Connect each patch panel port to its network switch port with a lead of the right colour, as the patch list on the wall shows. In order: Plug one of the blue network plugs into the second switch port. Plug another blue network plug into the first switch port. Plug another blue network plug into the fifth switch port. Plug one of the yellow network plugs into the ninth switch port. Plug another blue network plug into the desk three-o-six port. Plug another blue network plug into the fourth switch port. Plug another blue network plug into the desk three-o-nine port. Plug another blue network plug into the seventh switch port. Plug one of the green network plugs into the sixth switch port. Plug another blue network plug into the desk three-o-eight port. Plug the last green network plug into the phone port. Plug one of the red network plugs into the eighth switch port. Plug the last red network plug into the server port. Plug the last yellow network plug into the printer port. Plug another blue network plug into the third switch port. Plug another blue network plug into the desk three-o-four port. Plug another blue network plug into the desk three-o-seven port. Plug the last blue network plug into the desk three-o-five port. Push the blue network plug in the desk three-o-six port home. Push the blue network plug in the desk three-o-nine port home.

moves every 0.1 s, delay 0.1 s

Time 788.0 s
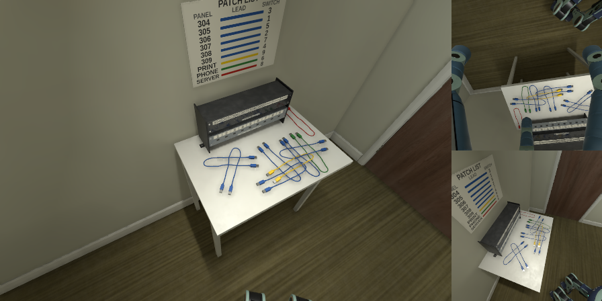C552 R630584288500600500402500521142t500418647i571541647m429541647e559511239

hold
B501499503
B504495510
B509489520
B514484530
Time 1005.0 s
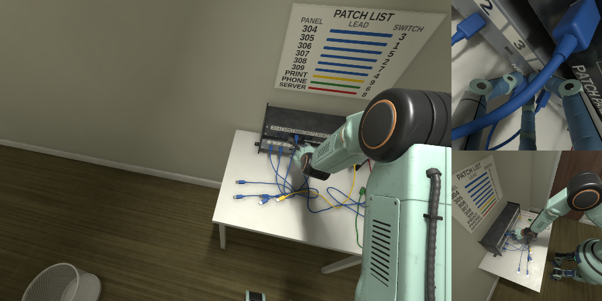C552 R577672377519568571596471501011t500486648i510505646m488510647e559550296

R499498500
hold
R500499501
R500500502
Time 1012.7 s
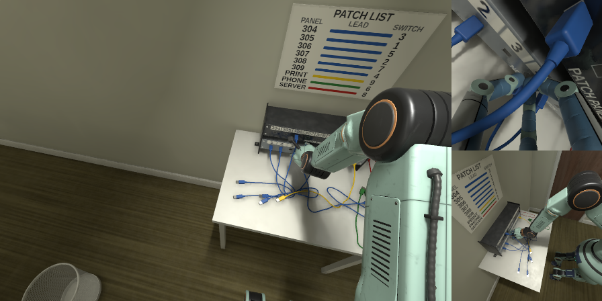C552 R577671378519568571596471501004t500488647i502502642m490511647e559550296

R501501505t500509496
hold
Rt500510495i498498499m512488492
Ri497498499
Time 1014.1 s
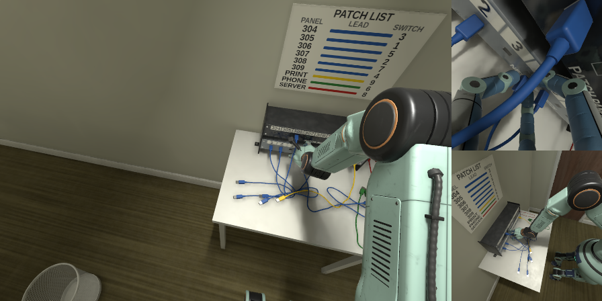C552 R577671376520568571596471501024t500480646i517509646m483510646e559549295

R497505487t500501500i499500500
R498504492
hold
Ri499499500
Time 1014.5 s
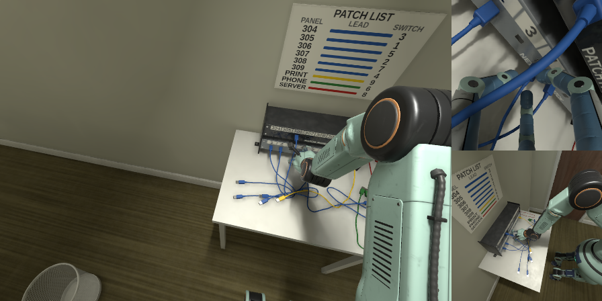C552 R576672372519568571596471501025t500480646i518511647m482510646e559549295

hold
Rt500508500i496497500m508496501
Rt500510500
Ri496498500m508495500
hold
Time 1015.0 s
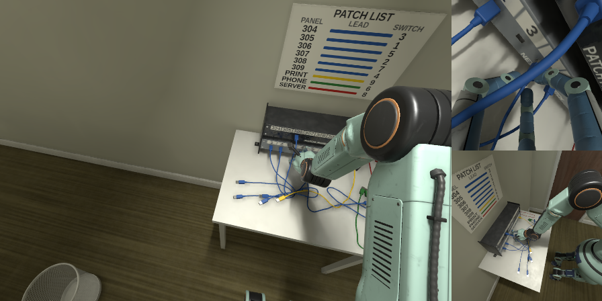C552 R575673372519568571596471501013t500488647i515508647m488508648e559549295

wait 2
Rt500502500
hold
Rt500503500
hold
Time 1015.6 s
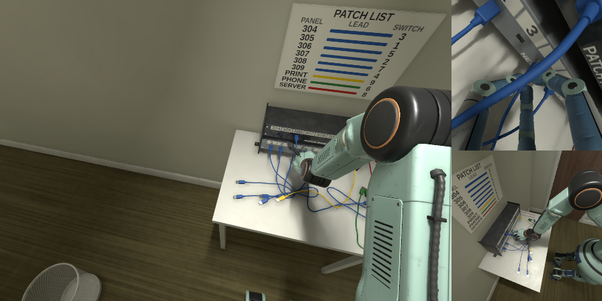C552 R575673372519568571596471501009t500490647i513508647m489506648e559549295

Rt500502499
Rt500501498
Rt500500498
R501500501t500499498
R502499503
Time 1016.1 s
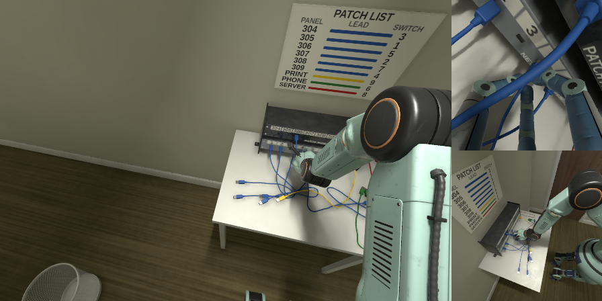C552 R576672372519568571596471501009t500490646i513508647m489506648e559549295

R502499505
R502499507t500501501
R502500509t500502502m504498498
R503500510t500505502m506497498
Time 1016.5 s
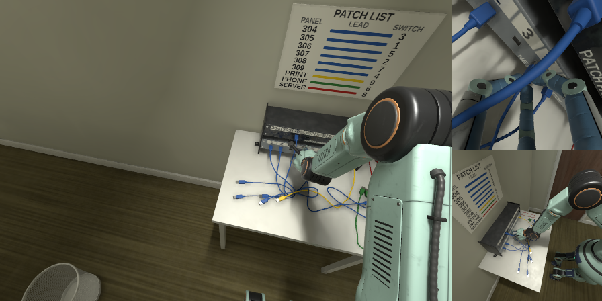C552 R576672374519568571596471502010t500489646i513508647m490506647e559549296

R503500512t500506501m507496496
R504500512501500500500t500505501m509495496
R504501510t500505499m509493494
Rt500503498m509491494
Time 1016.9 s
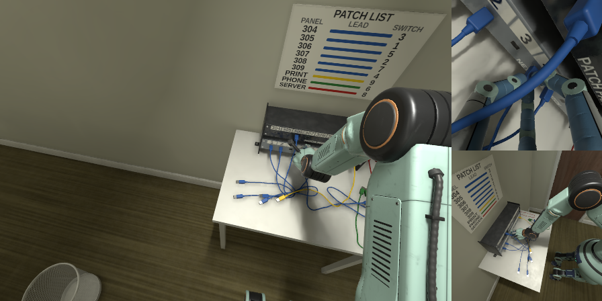C552 R576672375519568571596471502008t500491648i513508647m491507647e560550296

hold
hold
R504501510t500500499m500499500
R503501509t500494499i501500500m494503500
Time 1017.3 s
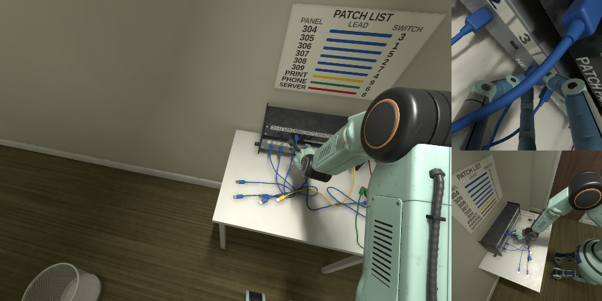C552 R577672376518568571596472503009t500489647i513508647m491506647e560550296

R502500505t500488499i505502500m489506500
R501499499t500487499m488506499
R498496489t500491499m491506499
R496490482t500499500m498501500
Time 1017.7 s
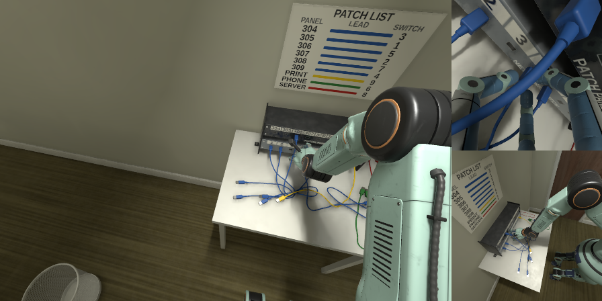C552 R576671374519568571596471502028t500476646i517509647m480511646e559548294

R498480477500503500500t500503501m502499501
R503474473499507500500
R515476470499514499500t500503500m502499500
R527484469498521499500
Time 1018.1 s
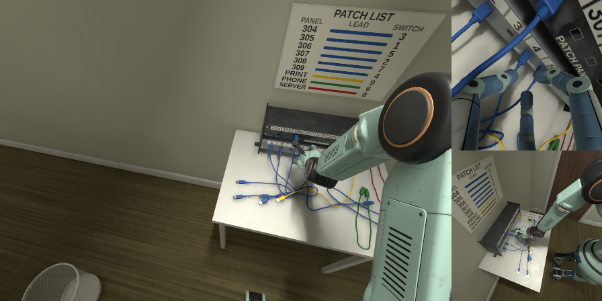C552 R579661363527568568595471492026t500479647i518510647m482510647e557538287

R534496470498524499500
R535507473498523499500t500499500
R537514474497523499500t500499500
R536516475497522499500
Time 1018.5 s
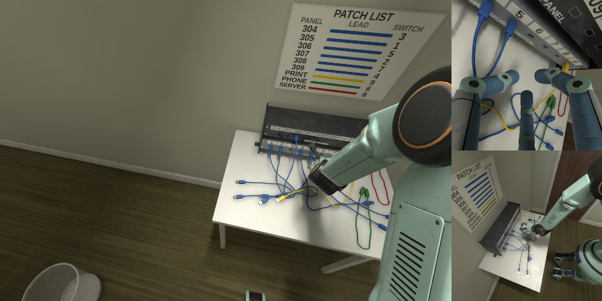C552 R594663350548569554587469462026t500479647i518510647m482510646e559538286

R536516475498522499500
R536516475498521499500
R536517475498521500500
R535517476498521500500
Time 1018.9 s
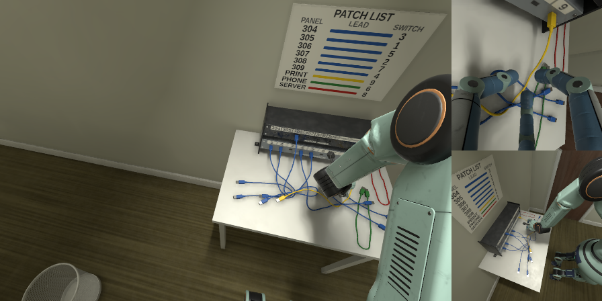C552 R610669339562570535571468438026t500479647i518510647m482510646e564543289

R536517476498522499500
R534515477498520499500
R527512481498516500500
R519509486498512500500
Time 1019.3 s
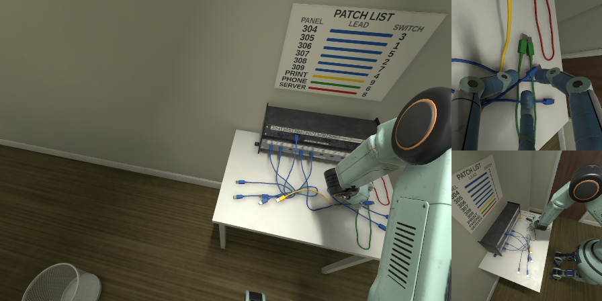C552 R624676329569571514551465421026t500479647i518510647m482510646e570549292

R510504493
R503502498500502499500
hold
R500500501500500500500
